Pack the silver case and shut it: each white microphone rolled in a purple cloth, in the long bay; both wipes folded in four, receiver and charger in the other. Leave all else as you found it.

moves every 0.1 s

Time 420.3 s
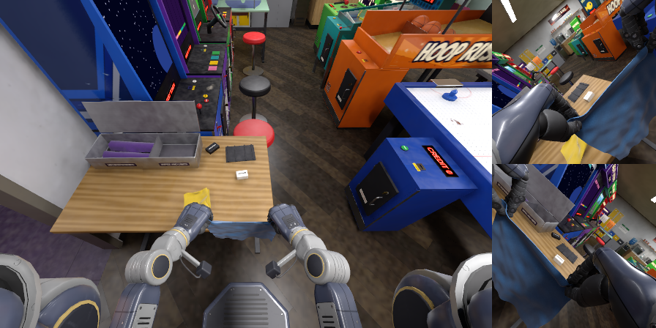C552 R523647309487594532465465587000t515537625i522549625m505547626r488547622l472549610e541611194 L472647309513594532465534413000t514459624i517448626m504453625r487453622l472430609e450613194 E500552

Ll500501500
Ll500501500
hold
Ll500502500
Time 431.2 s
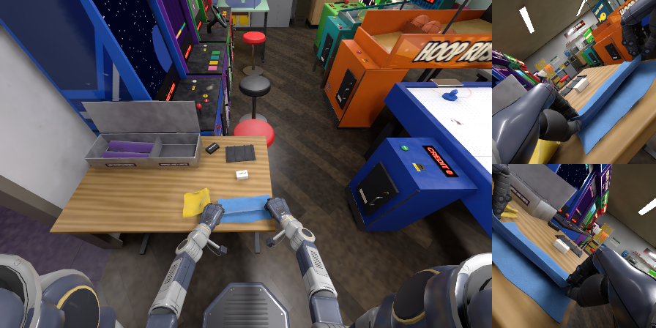C552 R526698344479585547465448578000t515537625i522549625m505547626r488547622l472549610e547632234 L475698337518585549471553420000t515459624i517448626m504453625r488453622l473440609e453630226 E500552

R500502495497501498500 L500503495496499501500
R501503494496501498500 L500503495496499502500
R500503494496502498500 L500503495496498502500
R500502495496502498500 L500502496496498501500
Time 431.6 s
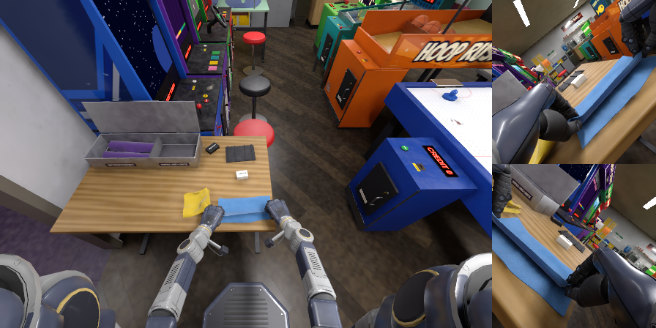C552 R526700342482588543466453582000t515537625i522549625m505547626r488547622l472549610e546631232 L475700335515588544472547416000t515458624i517447626m504453625r488453622l473440609e452630224 E500552

R501501496497501499500 L500502496497499501500
R501501497 L500501497
hold
R501500499500500499500
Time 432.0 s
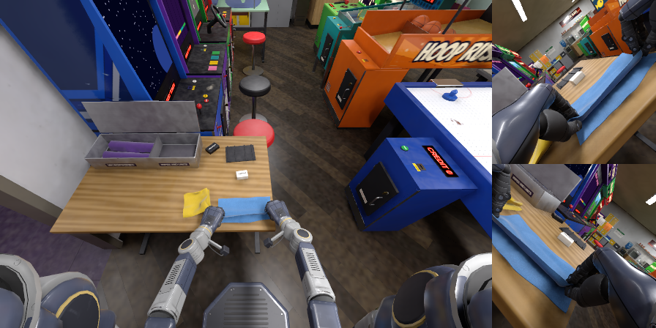C552 R526701341483590541466456583000t515537625i522549625m505547626r488547622l472549610e546631231 L475701334514590542472544415000t515458624i517447626m504453625r488453622l473440609e452630224 E500552

hold
hold
hold
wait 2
Le504500500
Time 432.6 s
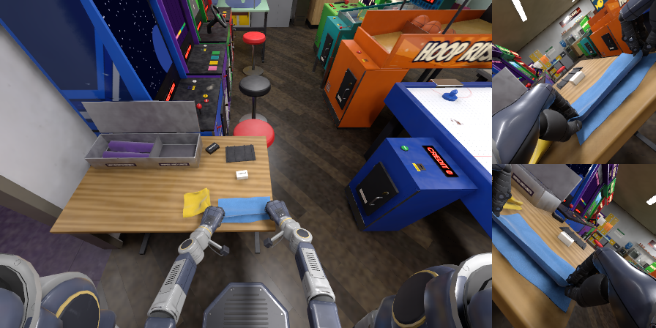C552 R526701341484590541466456583000t515537625i522549625m505547626r488547622l472549610e546631231 L475701334514590542472544415000t515458624i517447626m504453625r488453622l473440609e452630224 E500552

R500500499499500500500t503527489i497487494m500494496r500501500l500501500 L500500499499499500500t503477490i503515494m500506497r500499500l500499500
R500499499498500499500t502514494i498498498m499504498r499507500l500505500 L500500499497499501500t502491496i503504498m500496499r499491501l500496501
R500499500496500499500t500497499i498512501m499515500r500515500l500513501 L501500499496500501500t500508500i502491500m500484500r498484501l499492501e495500501
R499500499494501498500t500488499i497517500m500518500r500517500l499516500 L501499499495500501500t498515500i499486499m500480500r500483500l500495500e495501502
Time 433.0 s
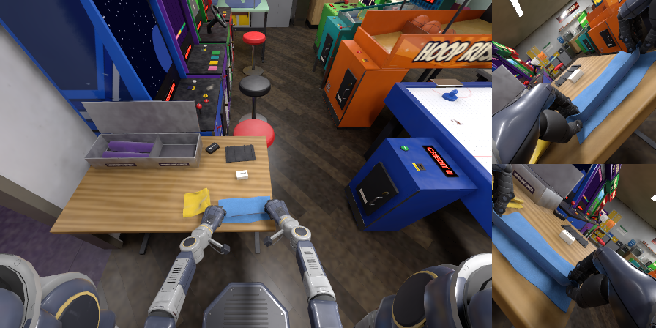C552 R527701341485592536466461585002t515538624i522555626m504557625r487558622l472558610e546631232 L475701334513592538472540413002t516461623i521443626m504444625r486442623l472434609e451630224 E500552

R499499499493501497500t501485500i498514499m500516500l500511500 L501498500494499502500t499518501i499486499m501484500l501494500
R499498499493501497500t500490501i499510500m500508500r500507500l501506499 L501498500494499502500t500511500i500492499m500492500r501493499l501497500
R500499499493502498500m500502500l501505499 L500499499494499502500t500503500i500498500m500498500e506500502
R499500498493501498500t500500501 L500500498493499502500
